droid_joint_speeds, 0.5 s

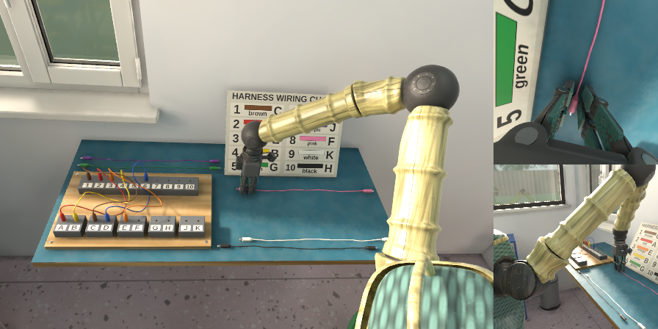R joints 159 42 -4 113 -51 -50 -22, 622 -490 21, 1 0 -100, -62 79 0, 18. Torso joints 465. Base. Camera 204 245 931, 37 -62 -69, -81 -58 10

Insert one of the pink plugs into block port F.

[0.00, 0.00, 0.00, 0.00, 0.00, 0.00, 0.00, 1.00, 0.001, 0.000, 0.000, 0.000]
